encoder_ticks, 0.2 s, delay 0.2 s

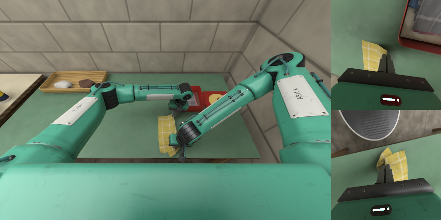R joints 91 23 -130 134 51 -53 124, 321 -54 51, 4 21 -98, 0 98 21, 2. L joints 71 4 -94 82 73 -95 -100, 525 -56 53, -5 21 -98, 0 -98 -21, 2. Torso joints 684. Base. Head 0 54. Camera 129 -1 665, 58 0 -81, 0 -100 0
3081,2307,573,3572,2625,1444,3457,2,2858,2093,978,2981,2874,968,913,2,684,0,0,2048,2049,2666

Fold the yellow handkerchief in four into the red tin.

3068,2274,571,3546,2656,1407,3451,4,2848,2100,982,2981,2869,988,905,0,684,0,0,2048,2050,2666
